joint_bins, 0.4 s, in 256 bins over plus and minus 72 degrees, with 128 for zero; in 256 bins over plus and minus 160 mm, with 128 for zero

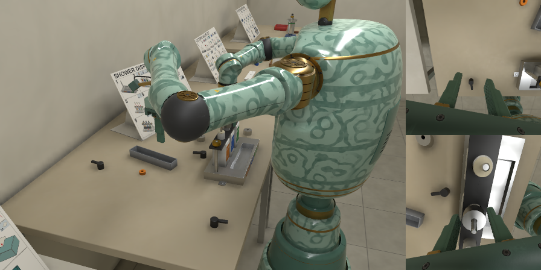R joints 81 20 -90 113 -139 110 113, 361 -31 156, 0 1 -100, -83 -56 -1, 46. L joints 99 78 -85 128 135 -118 -89, 350 338 270, 0 0 -100, 1 -100 0, 39. Torso joints 378. Base. Camera -217 1070 730, 47 -76 -45, -85 -52 0

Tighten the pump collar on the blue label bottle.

139 127 117 128 141 114 53 107 128 128 128 128 128 128 128 91 128 128 128 128
